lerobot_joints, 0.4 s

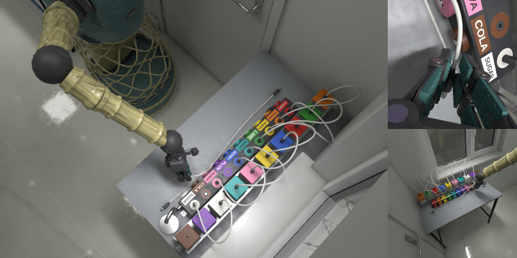R joints 136 26 12 99 108 31 0, 851 -368 93, 37 -14 -92, 66 -66 37, 14. Torso joints 564. Base. Camera 1115 -549 1630, -23 22 -95, 74 67 -2
{"j1.pos": 136.0, "j2.pos": 26.3, "j3.pos": 12.5, "j4.pos": 99.2, "j5.pos": 108.1, "j6.pos": 31.5, "j7.pos": 0.1, "grip.pos": 13, "t1.pos": 563.6, "forward.pos": 0.0, "left.pos": 0.0, "turn_left.pos": 0.0}

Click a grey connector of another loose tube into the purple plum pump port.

{"j1.pos": 138.6, "j2.pos": 13.8, "j3.pos": 4.1, "j4.pos": 105.0, "j5.pos": 85.0, "j6.pos": 21.6, "j7.pos": 43.8, "grip.pos": 0, "t1.pos": 563.8, "forward.pos": -0.1, "left.pos": 0.0, "turn_left.pos": 0.0}
